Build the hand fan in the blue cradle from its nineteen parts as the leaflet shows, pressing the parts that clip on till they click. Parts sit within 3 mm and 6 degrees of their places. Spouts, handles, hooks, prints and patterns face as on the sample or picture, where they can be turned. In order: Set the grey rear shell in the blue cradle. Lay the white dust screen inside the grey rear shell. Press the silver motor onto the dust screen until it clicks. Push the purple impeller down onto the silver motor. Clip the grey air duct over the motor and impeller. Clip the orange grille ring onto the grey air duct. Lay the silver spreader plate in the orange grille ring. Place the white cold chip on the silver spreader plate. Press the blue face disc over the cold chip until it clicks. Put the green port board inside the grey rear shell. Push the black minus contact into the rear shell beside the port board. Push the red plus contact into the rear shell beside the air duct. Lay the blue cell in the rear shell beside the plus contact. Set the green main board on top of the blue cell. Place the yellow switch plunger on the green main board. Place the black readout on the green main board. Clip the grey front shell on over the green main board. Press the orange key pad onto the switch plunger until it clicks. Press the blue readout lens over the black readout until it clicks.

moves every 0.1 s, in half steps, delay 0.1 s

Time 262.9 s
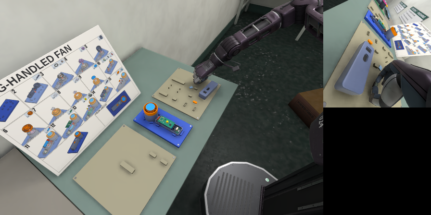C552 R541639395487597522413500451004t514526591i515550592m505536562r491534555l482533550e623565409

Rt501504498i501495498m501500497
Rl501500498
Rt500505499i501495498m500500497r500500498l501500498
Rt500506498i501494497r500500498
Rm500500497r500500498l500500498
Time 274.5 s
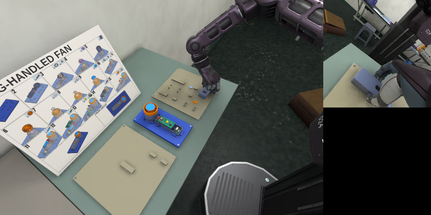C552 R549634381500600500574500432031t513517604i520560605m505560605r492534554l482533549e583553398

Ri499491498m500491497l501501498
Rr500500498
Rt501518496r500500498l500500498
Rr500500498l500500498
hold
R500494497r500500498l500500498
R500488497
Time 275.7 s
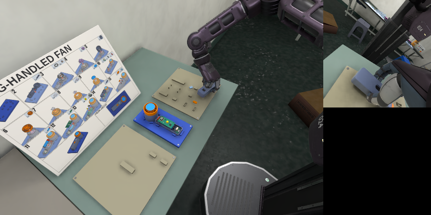C552 R547630378500600500560500420030t513517604i520560605m505560605r492534548l482535543e586552399

R450478445500542500500e494514499
R445480439500540500500e486514495
R446484440500540500500r500501499e485512493
R450486442500538500500e485512493
R451490444498540501500e486518495
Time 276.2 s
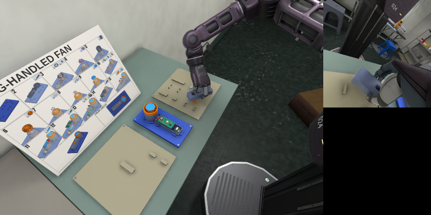C552 R534625365500600500530500405030t513517604i520560605m505560605r491535547l482535542e583554398

R451490444500542503500e486516495
R451490444500542503500e489516495
R453488445500540500500e482502489
R453488445500542500500
R450488445500542500500
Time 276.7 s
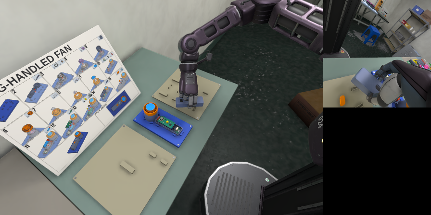C552 R522623352500600500495500400030t513517604i520560605m505560605r491535547l482535542e578556395

R450488442500538503500
R446490440500536503500
R442490438501538502500
R445494441500542500500
R456498453500542500500
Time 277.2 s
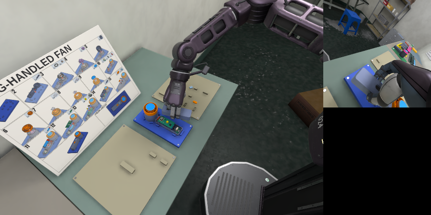C552 R508621338500600500462500407030t513517604i520560605m505560605r491535547l482535542e569552387

R473504470498536501500
R487508485500528503500
R495508496500518503500
R499504498
hold
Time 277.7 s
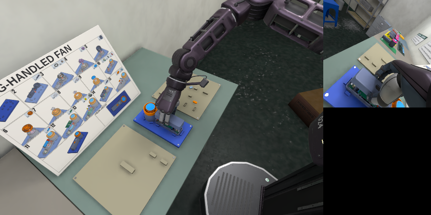C552 R504622334499600499444499417030t513517604i520560605m505560605r491535547l482535542e567549384

hold
hold
hold
R502498496502500499500
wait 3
R499512498498500501500
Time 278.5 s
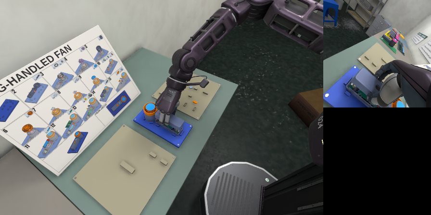C552 R504622334499600500444500417030t513517604i520560605m505560605r491535547l482535542e567548384

R497526502
R497534502498500501500
R497530500
R500522497
R502514496500500500500
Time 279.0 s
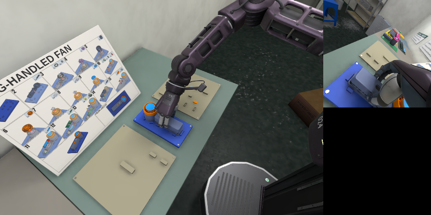C552 R503629335499600499444498417030t513517604i520560605m505560605r491535547l482535542e566554384

R503510498
R500510497
hold
hold
hold
R500506497t503522494i499490498m499490497r500501500
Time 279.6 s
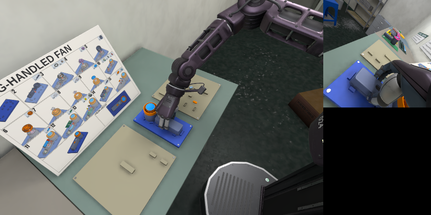C552 R504630335499600499444498417030t513517604i520559605m505559605r491535547l482535542e566555384

R500512497t504531489i498485496m499485494l500500501
R502520499t504532488
R502528499i498485496
R500536500
R500542500
R501542502
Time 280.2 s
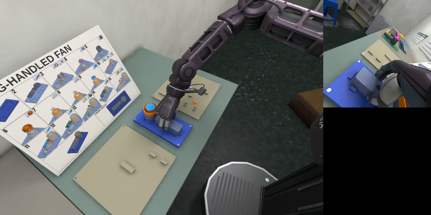C552 R504632335498600499444497417029t513517604i519558605m505558604r491536547l481535543e565557384

R501540502
hold
hold
R501524502t502529491i499488497m500489498
R500512500t502526493i499489498m500490499
R500502500t502524494i499490498m500491499
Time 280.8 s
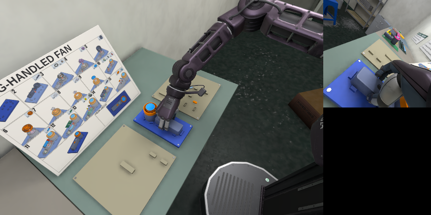C552 R504632334498600499444498417029t513516604i519558605m505558603r491536547l481535543e565557384

R502496499t501518496i499492498m500493499
R500496497t500506499i500497499m500497499
Rt500499500i500501500m500500499
Rt500497500i500503500m500503500
Rt500496500i500505500m500505500
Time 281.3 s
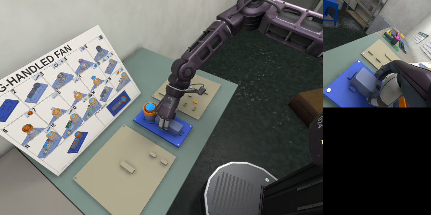C552 R504631334499600499444498417033t513514604i520560605m505559604r491536547l481535543e566556384

Rt500495500i500507500m500508501r500499504l500499503
Rt500497500m500505501r500499503
Rt500499500m500503501r500498505l501498504
R500496497t500501500r500500503l500500502
R500484497i500501500m500501500r500501503l500500501
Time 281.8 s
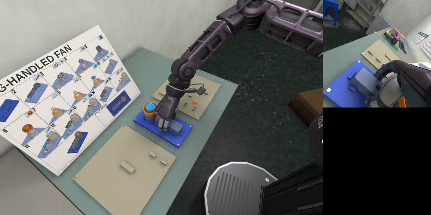C552 R504631335499600499444498417044t513510604i520567605m505567605r492534552l482534547e566556384

R500474497m500501500r500500502l500500501e502480499
R502478499e503484500
Rl500500501e503490500
Rr500500501l500500501
R500500497
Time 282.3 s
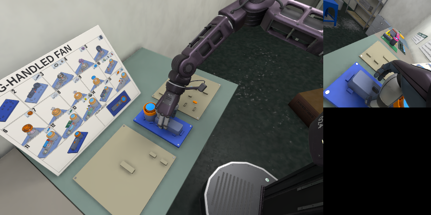C552 R504627335499600499444498417044t513511604i520568605m505568605r492534554l481534548e566553385

Rr500500501l501500501
Ri500501500m500499500
Rt500495501i499507501m499491498
Rt499488501i496514501m499476483
Rt500482499i496517499m499472467r500499500
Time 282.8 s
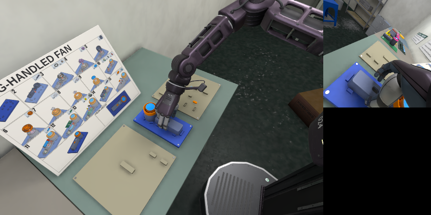C552 R504627335499600499444498417048t513505605i518576606m505556600r492534555l482534549e566553384

Rt500484498i495513497m500482467l500499501
Ri498508498m500493479
Ri497503499m501498489
hold
Ri499500500m501500496
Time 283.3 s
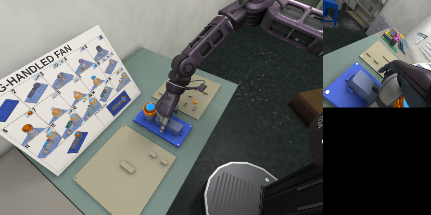C552 R504628335499600499444498417061t513489603i513589604m505537564r492534555l482533550e566553384

hold
hold
R508486504
R516474515498502501500t500506501i500495502
R541474542t501511498i500489497
R564486567498504501500t500515493i500489496e573488558
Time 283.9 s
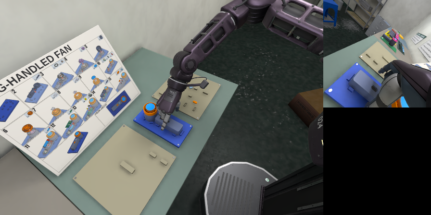C552 R507624338498600498443497418052t513495604i513583605m506537562r492534555l482533550e571551388

R580500585498504501500t500513488i500487487e591498567
R584508587t500511489i500489489e600514566
R583516586498502501500t500511493i500490492e604534560
R577518582t501510497i501490498
R560520562497502500500t501512499i501488500
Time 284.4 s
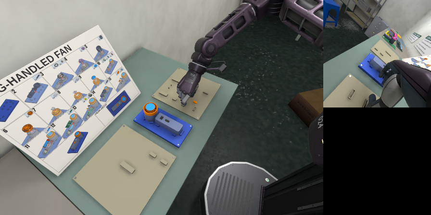C552 R526626360496600496441495419023t513515591i513564592m506537562r492534555l482533550e595555403

R538520539499502498500t500505500i500499500
R516514515t500502499i501498498m500500499r500500499l500500499
Rt501502500i501495500m499500500r500500501l501500500
Rt500498500i500496500r500501500
Rt500502499i501492498m500500499r500501498l500500498
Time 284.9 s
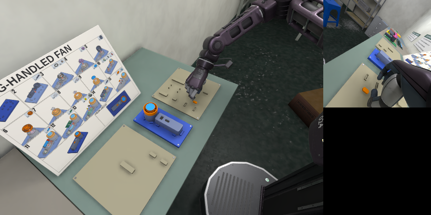C552 R531629365497600496440495420012t514522591i515556592m505537562r492534555l483533550e601558406

Rt500503500i500498500m500500501r500501500l499500500
Rr500500501l500500501
Rt500502499i500498500m500500501r500499501l500500501
Rt500501500i500501500
Rt500502499i500497499
Rt500500501i500501501
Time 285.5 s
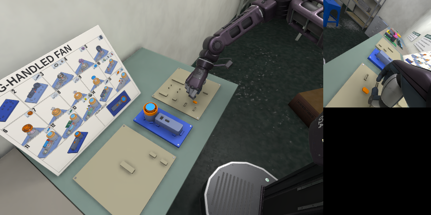C552 R531629365497600496440495420006t514525590i515552591m505537562r492533555l482533550e601558406

hold
hold
R500516500
R500532500500498500500
R500544500500496500500
R500544497
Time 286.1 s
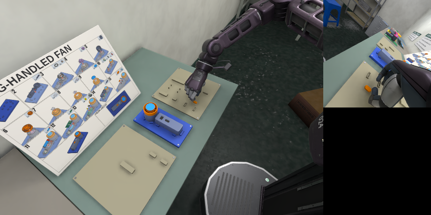C552 R531634365497600496441495419007t514525591i515553592m505537562r492533555l482533550e600561406

R500534497501498502500
R500522497e494508499
hold
R502502499500500500500
hold
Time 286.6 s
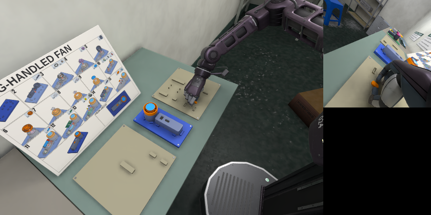C552 R531639365497600496442495419007t514525591i515553592m505537562r492533555l482533550e598564405

hold
hold
Rt500505500i500495500
hold
Ri500495500
Rt500502500i501494500
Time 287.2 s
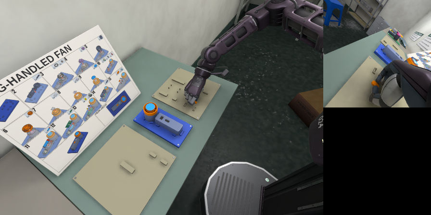C552 R531639365497600496442495419001t514529591i515549592m505537562r492533555l482533550e599564405

Rt500502500
Rt500499499i500498498
Rt501502497i501497496m500500498r500501498l501500498
Rt501503497i501497497m500500497r500500497
Rt501505498i501496499l501500498
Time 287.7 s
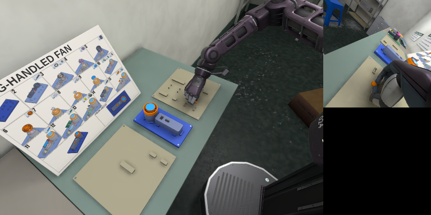C552 R531639365497600496442495419001t515528590i516547591m505537560r492534553l482533549e599564405

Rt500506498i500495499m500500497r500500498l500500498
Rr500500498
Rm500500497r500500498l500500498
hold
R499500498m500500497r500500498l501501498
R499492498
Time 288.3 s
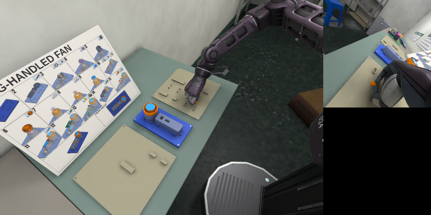C552 R532639365497600496442495419001t514528590i515546592m505537556r492533550l482533546e599564405

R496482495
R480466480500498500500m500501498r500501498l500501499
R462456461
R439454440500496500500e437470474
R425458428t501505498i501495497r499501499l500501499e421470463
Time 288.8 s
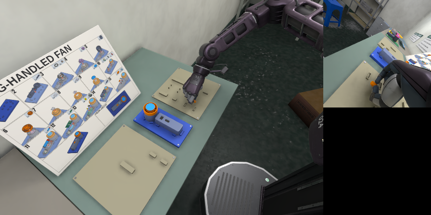C552 R527633361497600496443495418001t514529590i515547592m505538553r492534548l482534544e592559403

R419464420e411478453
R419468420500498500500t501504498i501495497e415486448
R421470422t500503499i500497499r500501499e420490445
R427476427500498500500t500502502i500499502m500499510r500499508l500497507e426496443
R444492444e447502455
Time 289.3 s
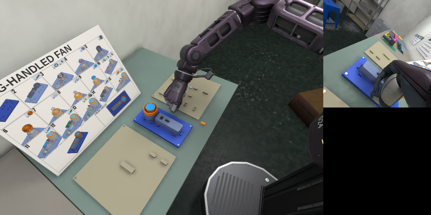C552 R507624342498600495445495417000t515533589i516543590m505538553r491535547l482535543e571556390

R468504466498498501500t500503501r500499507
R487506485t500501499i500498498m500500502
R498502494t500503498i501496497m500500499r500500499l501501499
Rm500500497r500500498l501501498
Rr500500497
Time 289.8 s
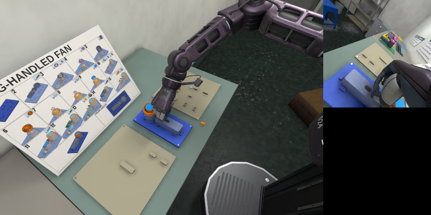C552 R501625336498600495446494416000t515534590i516543591m505536562r492534555l482533549e567557386

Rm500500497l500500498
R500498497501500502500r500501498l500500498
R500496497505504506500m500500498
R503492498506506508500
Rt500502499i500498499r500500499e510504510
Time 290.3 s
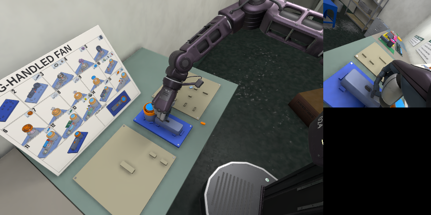C552 R501624336494600497444494417000t514534590i517542591m505537557r492535551l482533546e568555386

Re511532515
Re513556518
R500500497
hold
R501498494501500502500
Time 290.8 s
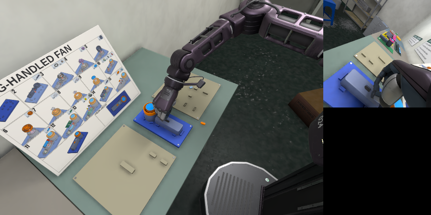C552 R501624336494600497444494417000t514534590i516543592m505537557r492534551l482533546e570562389

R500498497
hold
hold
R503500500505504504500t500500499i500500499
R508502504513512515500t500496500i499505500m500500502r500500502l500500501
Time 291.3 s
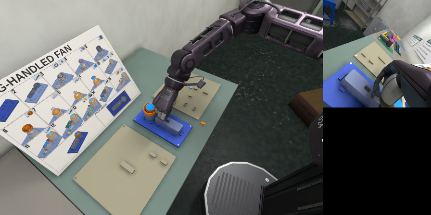C552 R501624336493600499443495418000t514533590i516543592m505537557r492534551l482533546e570561389

R513502508519516523500t500492500i499511500l500500503
R521502512522518526500t500491500i498511500e535540531
R525504517522518523500i499508500m500500502r500500502l501499502
R524508537523524525500t500497500m500500503l500500501
R528508534526520526500i500501500r500500502l500500501e564650520
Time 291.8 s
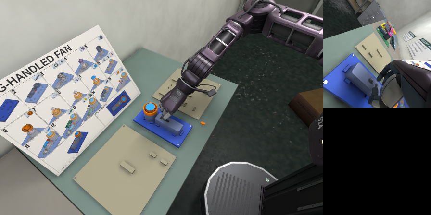C552 R505625342475595519432496426009t514524590i515555591m505536561r492534554l482533549e577565395

R532514534527520523500e571664515
R538520549528522522500t500501500i500499500
R537518550531522522500
R530514535531520522500
R524516527530520520500r500499500
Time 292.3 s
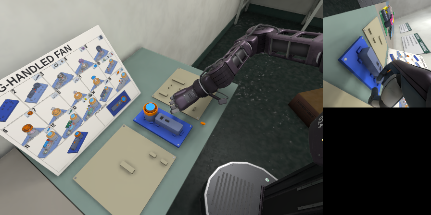C552 R513628351463582544422498438008t514525590i515555591m505536562r492534555l482533550e590589397

R521516522529520519500
R517514517530518518500
R513512511528516514500
R509510506524514512500
R500506490518508511500e506562468
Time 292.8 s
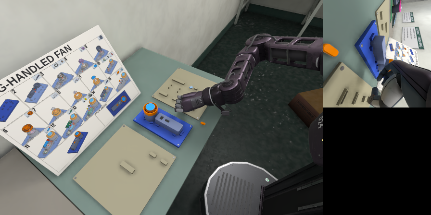C552 R516631356461564566414499450008t514525590i515555591m505536562r492533555l482533550e591596395

R499504491517508510500e540620439
R503508500515510507500e560640419
R507512510514512505500e558614420
R505510506511508505500e536566444
Re517530473
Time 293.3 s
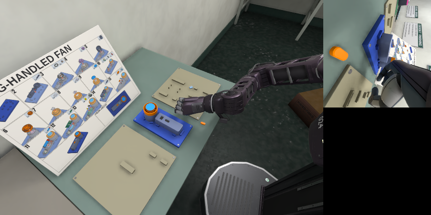C552 R517633357463554575410499456008t514525590i515555591m505536562r492533555l482533550e601621379

R500502500503500500500
hold
hold
R502494496496496498500
R506490495489492495500
R508488494481486491500
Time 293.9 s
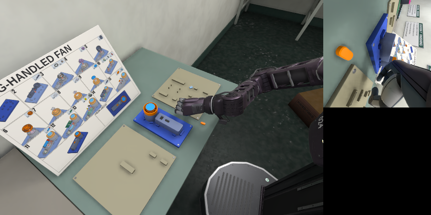C552 R517632357462555575411500455008t514525590i515555591m505536562r492533555l482533550e602621379

R510492493475482486500
R515494489473478483500
R519498486473476483500
R525500479471476481500
R528502474471476481500
